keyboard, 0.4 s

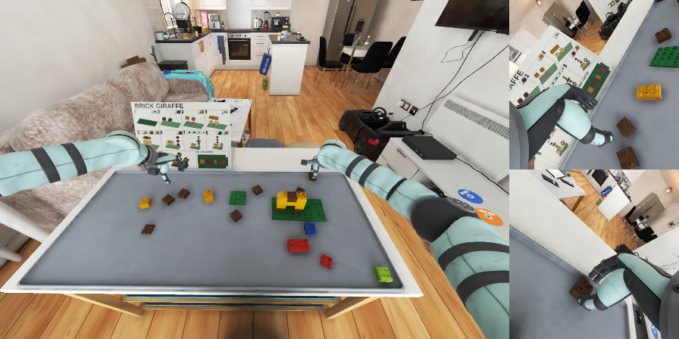R 254 511 528, -1 100 0, 23 0 97, 36, tips 13 15 104, 18 64 106, 3 64 105. L -283 430 433, 0 100 0, -36 0 -93, 55, tips 12 -5 104, 18 -73 106, 3 -74 105. Base. Head 0 31. Camera 553, 0 68 73, 100 0 0

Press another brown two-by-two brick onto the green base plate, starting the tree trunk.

R> f15 x10 thumb 0 10 -1 index 0 -8 0 middle 0 -7 0
